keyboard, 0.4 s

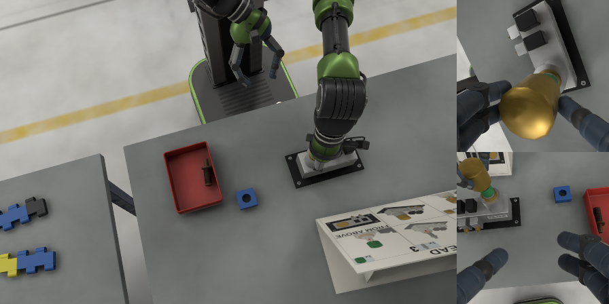R 22 783 467, 16 79 -60, -97 0 -25, 46, tips 0 -32 145, 12 31 147, -12 31 146. L 167 859 320, 10 95 29, -23 31 -92, 41, tips 0 30 145, 12 -28 145, -12 -28 146. Base. Camera 1044, -6 94 34, 100 6 0

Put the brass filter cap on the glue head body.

R> x1 L> f2 x15
